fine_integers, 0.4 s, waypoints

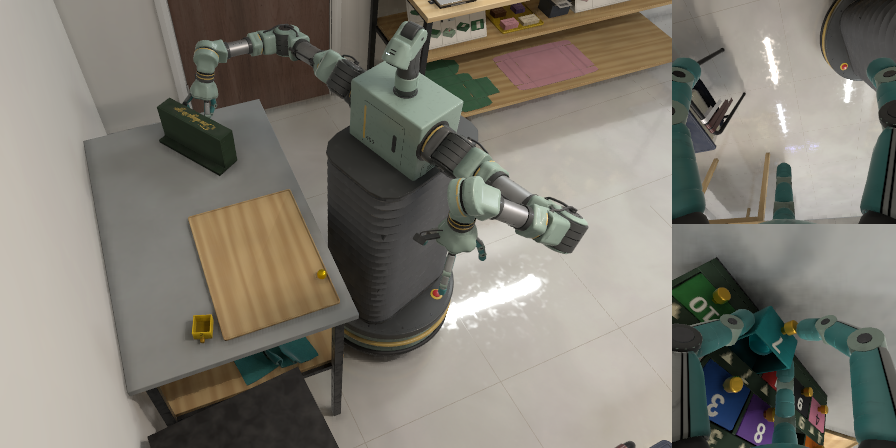R 330 -647 54, 32 7 -95, -62 77 -16, 45, tips 0 -37 147, 19 11 144, -27 17 147. L 300 426 310, 0 0 -100, 0 -100 0, 142, tips 0 82 147, 71 -41 147, -71 -41 147. Base. Camera 1040 835 1467, -42 -46 -79, -75 67 1
32988,-64671,5422,-9748,26382,-674,4469,0,-3735,14656,1871,1063,14403,-2711,1731,14662,29961,42622,30960,31399,-7,-17,14210,0,8198,14658,7109,-4105,14653,-7107,-4104,14654,0,0,0

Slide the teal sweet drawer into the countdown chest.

33625,-64543,5223,-9348,25294,-883,2952,0,-2953,14468,1809,1055,14335,-2071,775,14383,29958,42625,30983,31387,-5,-19,14210,0,8202,14656,7109,-4105,14652,-7109,-4104,14653,-9,13,-4
